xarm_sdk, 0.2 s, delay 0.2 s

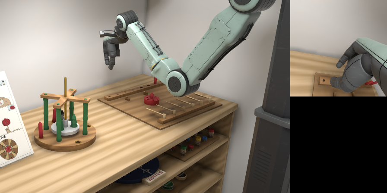R 737 -5 196, 9 -2 -100, 92 -37 9, 16, tips 20 31 148, 20 81 150, 8 52 89, -13 49 80. Base. Camera -594 1101 726, 66 -66 -36, -69 -72 7
arm.set_servo_cartesian([737.2, -5.4, 196.2, 175.0, -0.7, 68.1])
arm.set_gripper_position(118)
arm.move_thumb(19.6, 31.4, 148.3)
arm.move_index(20.2, 80.8, 150.2)
arm.move_middle(8.2, 52.2, 89.4)
arm.move_ring(-13.5, 48.7, 79.5)
base.move(0.0, 0.0, 0.0)

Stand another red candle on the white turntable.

arm.set_servo_cartesian([757.2, -123.1, 177.6, 174.3, -2.3, 63.0])
arm.set_gripper_position(120)
arm.move_thumb(18.9, 31.7, 149.0)
arm.move_index(19.6, 80.3, 149.4)
arm.move_middle(7.4, 52.3, 89.5)
arm.move_ring(-13.5, 48.7, 79.6)
base.move(-0.1, 0.0, 0.0)
